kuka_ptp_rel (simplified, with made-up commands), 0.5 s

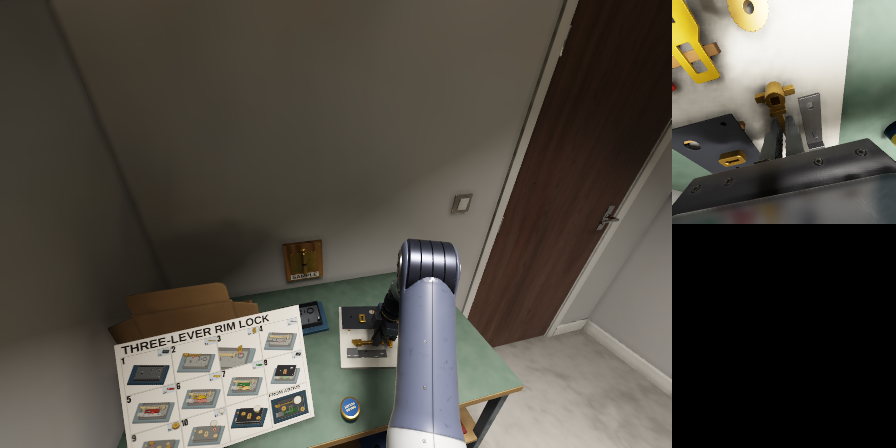R joints 29 57 77 21 52 -117, 522 -180 27, 7 29 -96, -97 26 1, 8. Torso joints 582. Base. Camera 28 124 776, 84 -27 -47, -31 -95 0

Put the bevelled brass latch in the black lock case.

PTP_REL {A1 -1.49, A2 -4.32, A3 -0.72, A4 -1.19, A5 4.49, A6 3.12}
GRIP(0.0)
